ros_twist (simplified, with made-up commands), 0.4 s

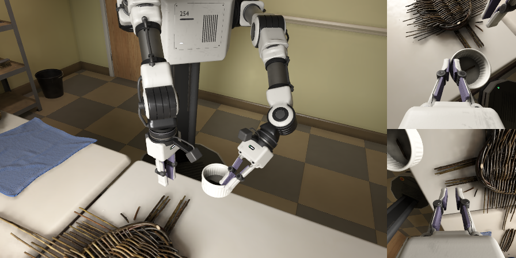R 652 -274 127, 1 5 -100, 55 -83 -4, 18. L 715 -127 118, 17 -72 -67, -97 -23 0, 7. Camera 1154 -412 628, -77 31 -56, 35 94 4

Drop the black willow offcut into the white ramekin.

right_twist: {linear: {x: -0.023, y: -0.193, z: -0.102}, angular: {x: -0.07, y: 0.01, z: -0.26}}
right_gripper: {position: 0.018}
left_twist: {linear: {x: 0.000, y: 0.000, z: 0.000}, angular: {x: 0.00, y: 0.00, z: 0.00}}
left_gripper: {position: 0.000}
